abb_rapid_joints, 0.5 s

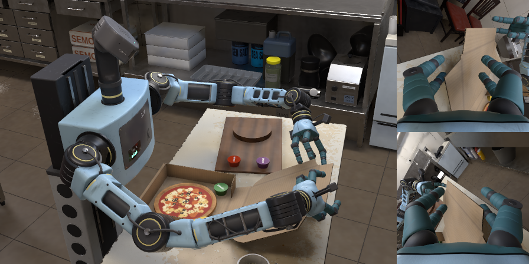R joints 66 23 -37 58 101 -67 80, 675 -73 193, 32 87 -37, 57 -49 -66, 64, tips 19 -40 131, 19 40 131, -19 41 131, -19 -40 131. L joints 62 44 -51 80 -72 59 -88, 624 130 144, 35 -79 -50, -45 -61 66, 64, tips 19 40 131, 19 -40 131, -19 -40 131, -19 40 131. Torso joints 567. Base. Camera 722 -1071 961, -30 80 -51, 94 33 -5
T_ROB_R: MoveAbsJ [66.2,23.4,-37.5,58.4,100.8,-66.7,79.9], vmax, fine, tool0;
T_ROB_R: g_MoveTo 63.5;
T_ROB_R: Set_thumb [18.6,-39.8,131.4];
T_ROB_R: Set_index [18.6,40.0,131.2];
T_ROB_R: Set_middle [-18.6,40.6,131.3];
T_ROB_R: Set_ring [-18.6,-39.9,131.2];
T_ROB_L: MoveAbsJ [62.3,44.5,-50.9,80.1,-71.9,58.7,-88.3], vmax, fine, tool0;
T_ROB_L: g_MoveTo 64.0;
T_ROB_L: Set_thumb [18.6,40.2,130.8];
T_ROB_L: Set_index [18.6,-40.0,131.1];
T_ROB_L: Set_middle [-18.6,-40.1,130.9];
T_ROB_L: Set_ring [-18.6,40.0,131.0];
Set_torso [567.1];
Set_base [0.0,0.0,0.0];

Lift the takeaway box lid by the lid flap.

T_ROB_R: MoveAbsJ [65.9,24.5,-37.7,59.1,100.1,-66.7,80.5], vmax, fine, tool0;
T_ROB_R: Set_thumb [18.6,-39.9,131.4];
T_ROB_R: Set_index [18.6,39.1,131.7];
T_ROB_R: Set_middle [-18.6,39.7,130.3];
T_ROB_R: Set_ring [-18.6,-39.7,131.2];
T_ROB_L: MoveAbsJ [59.9,49.2,-51.2,87.8,-71.9,58.2,-83.3], vmax, fine, tool0;
T_ROB_L: Set_thumb [18.6,40.4,130.6];
T_ROB_L: Set_index [18.6,-40.1,130.9];
T_ROB_L: Set_middle [-18.6,-40.3,131.0];
T_ROB_L: Set_ring [-18.6,40.3,131.1];
Set_base [-0.1,0.1,0.0];
